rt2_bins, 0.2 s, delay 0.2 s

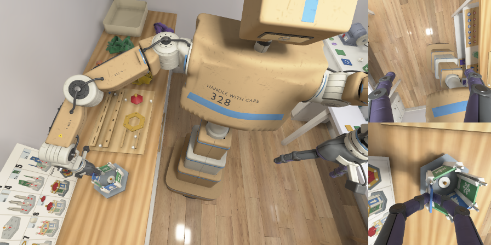R 395 -522 124, -2 4 -100, -18 98 4, 0, tips 0 -6 145, 0 9 146. L 294 183 533, 0 0 -100, 0 -100 0, 126, tips 0 75 146, 0 -74 147. Base. Camera 506 -143 972, -50 -4 -86, -23 97 8

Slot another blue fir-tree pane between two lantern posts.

0 128 128 122 128 128 128 255 128 128 128 128 128 128 128 128 128 128 128 128 0 128 128 128 128 128 128 128 128 128
